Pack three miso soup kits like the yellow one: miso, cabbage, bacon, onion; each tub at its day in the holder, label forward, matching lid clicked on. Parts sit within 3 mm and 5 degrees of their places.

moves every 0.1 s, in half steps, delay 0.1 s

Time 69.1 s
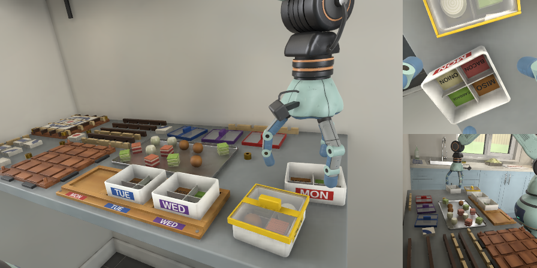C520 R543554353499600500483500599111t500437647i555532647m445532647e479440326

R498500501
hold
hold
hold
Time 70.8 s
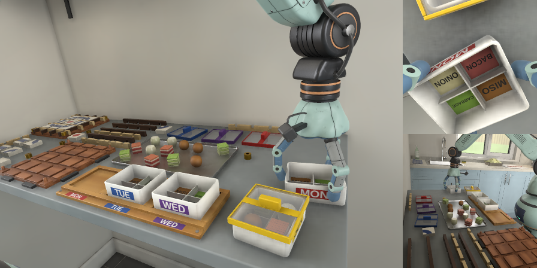C520 R547564355500600500484500599096t500444647i549528647m451528647e484447329

Rt500503500i492495500m508495500
Rt500506500
Ri495497500
hold
Rm506496500
R500496500i495496500m505495500
R496476501
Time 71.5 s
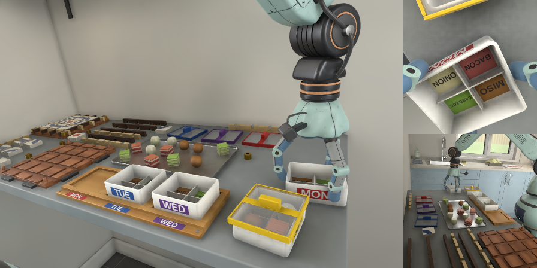C520 R547564355500600500484500599094t500443647i546527647m453527646e484447329

R484454503
R453442509500502500500
R421444517
R398460523500502500500
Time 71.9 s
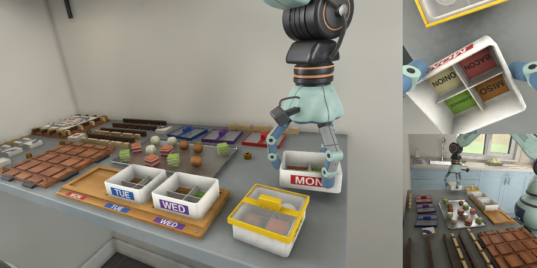C520 R542555356500600500485500599094t500443647i546526647m453527646e479441328

R388480526498504501500
R382490529
R382494526500502500500t500505500i497496500m505494500
R380494527500502500500
